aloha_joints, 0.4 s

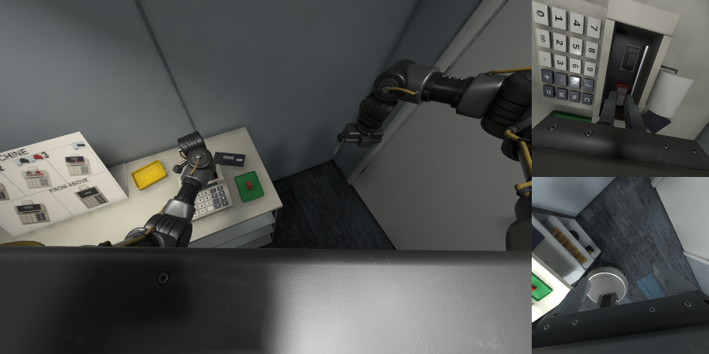R joints 82 35 -104 81 -70 -4 136, 560 -311 991, 0 0 -100, 0 -100 0, 110. L joints 20 1 -14 76 45 -98 81, 522 246 860, 0 0 -100, 92 39 0, 16. Torso joints 926. Camera 115 1 1603, 48 1 -88, 1 -100 0
[0.351, 0.011, -0.242, 1.326, 0.779, -1.706, 1.419, 0.14, 1.423, 0.611, -1.811, 1.405, -1.230, -0.067, 2.368, 1.00, 0.926]

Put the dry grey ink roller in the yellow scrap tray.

[0.353, 0.016, -0.249, 1.332, 0.781, -1.715, 1.423, 0.00, 1.423, 0.612, -1.811, 1.406, -1.230, -0.067, 2.368, 1.00, 0.926]
